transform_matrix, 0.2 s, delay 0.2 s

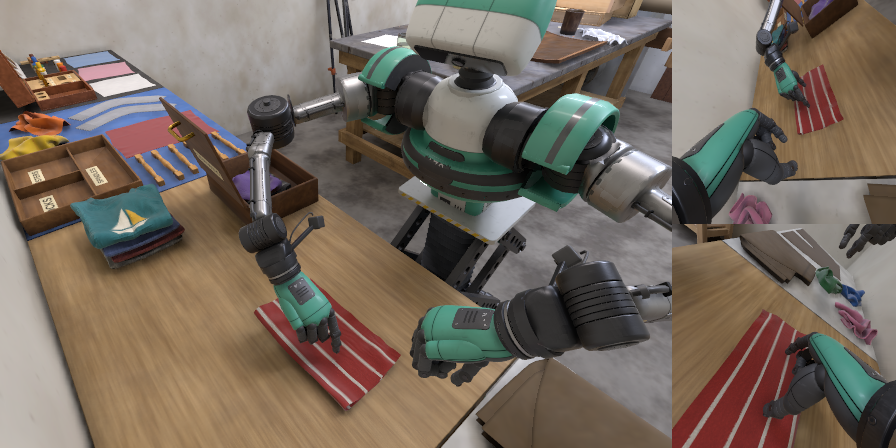R 489 37 30, -7 0 -100, -1 100 0, 59, tips 15 -4 124, 15 97 125, 6 43 74, -10 40 66, -22 39 60. L 470 273 183, 9 0 -100, -34 94 -3, 19, tips 15 -23 125, 15 -71 126, 7 -44 74, -10 -40 66, -21 -39 59. Base. Camera 749 384 641, -51 -59 -63, -75 66 0
right matrix: -0.997 -0.012 -0.075 0.489 -0.012 1.000 -0.004 0.037 0.075 -0.003 -0.997 0.030; gripper: 0.059; thumb: 0.015 -0.004 0.124; index: 0.015 0.097 0.125; middle: 0.006 0.043 0.074; ring: -0.010 0.040 0.066; little: -0.022 0.039 0.060
left matrix: -0.938 -0.336 0.087 0.470 -0.338 0.941 0.002 0.273 -0.082 -0.028 -0.996 0.183; gripper: 0.019; thumb: 0.015 -0.023 0.125; index: 0.015 -0.071 0.126; middle: 0.007 -0.044 0.074; ring: -0.010 -0.040 0.066; little: -0.021 -0.039 0.059
base: 0.000 0.000 0.000

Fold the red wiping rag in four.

right matrix: -0.997 -0.012 -0.075 0.488 -0.012 1.000 -0.004 0.036 0.075 -0.003 -0.997 0.023; middle: 0.006 0.043 0.075; ring: -0.010 0.040 0.067
left gripper: 0.020; middle: 0.006 -0.044 0.074
